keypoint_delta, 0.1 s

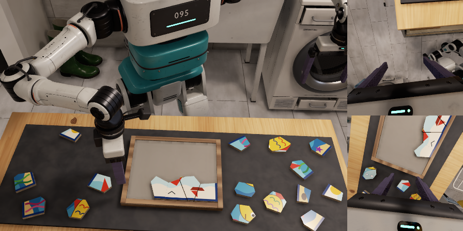R -150 832 518, 0 100 -1, 17 -1 -99, 77. L 514 842 876, 0 100 0, -100 0 -4, 128. Base. Camera 916, 0 76 65, 100 0 0

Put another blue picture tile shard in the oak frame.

R500500500500500500500500500 L499500499501500501501500501 B500500448
